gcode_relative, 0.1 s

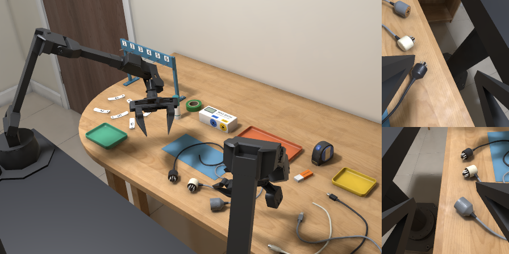R 370 -136 157, -19 81 -55, 95 28 9, 66. L 392 169 162, -45 -61 -65, -85 51 12, 66. Camera -359 -907 1051, 53 64 -56, 73 -68 -8

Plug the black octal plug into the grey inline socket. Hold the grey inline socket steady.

T1 G91 G1 X5.5 Y1.5 Z-5.8 A-0.9 B-1.0 C3.7 S66.0
T2 G91 G1 X3.9 Y-5.0 Z-6.4 A0.5 B0.1 C-1.9 S66.0
